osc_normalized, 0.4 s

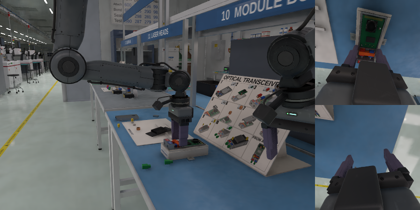R 258 -260 146, 26 -3 -97, 3 -100 4, 94. L 313 144 53, 0 -1 -100, -32 -95 1, 55. Base. Camera -209 -427 341, 58 78 -21, 80 -60 0

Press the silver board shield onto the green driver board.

[0.000, 0.000, 0.000, 0.000, 0.000, 0.000, -1.00, 0.166, 0.323, 0.202, 0.042, -0.065, -0.310, 0.04, 0.000, 0.000, 0.000]
